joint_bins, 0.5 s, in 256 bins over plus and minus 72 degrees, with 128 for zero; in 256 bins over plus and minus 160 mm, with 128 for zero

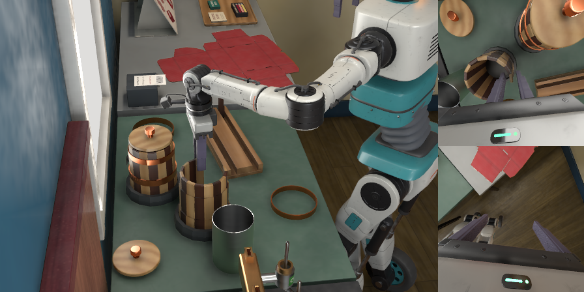R joints -17 130 24 114 -54 77 -145, 381 -318 321, 0 0 -100, 0 -100 0, 128. L joints 84 97 -88 98 90 -86 52, 333 566 163, 0 0 -100, 78 -63 0, 30. Torso joints 378. Base. Camera -516 1555 1130, 51 -64 -57, -78 -62 0

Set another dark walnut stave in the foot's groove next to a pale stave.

128 128 128 128 128 128 128 255 132 125 138 130 129 115 127 60 128 128 128 128
